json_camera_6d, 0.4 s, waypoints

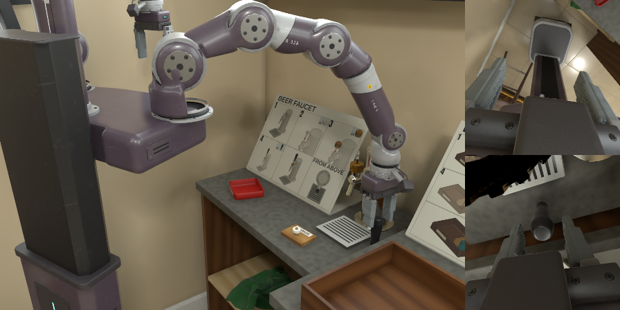R 367 159 1081, 3 92 38, 90 -19 40, 52. L -223 -290 1243, 2 92 39, 83 20 -51, 94. Base. Camera 674, -2 -92 -39
{"right": {"position": [0.367, 0.159, 1.081], "rotation": [-0.440, -0.334, 0.833, 0.898, -0.190, 0.398], "gripper": 0.052}, "left": {"position": [-0.223, -0.290, 1.243], "rotation": [0.551, -0.338, 0.763, 0.834, 0.200, -0.514], "gripper": 0.094}, "base": [0.000, 0.000, 0.000]}

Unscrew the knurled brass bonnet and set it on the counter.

{"right": {"position": [0.342, 0.082, 1.050], "rotation": [-0.006, -0.383, 0.924, 1.000, -0.018, -0.001], "gripper": 0.052}, "left": {"position": [-0.224, -0.290, 1.243], "rotation": [0.551, -0.339, 0.763, 0.834, 0.199, -0.515], "gripper": 0.094}, "base": [0.000, 0.000, 0.000]}
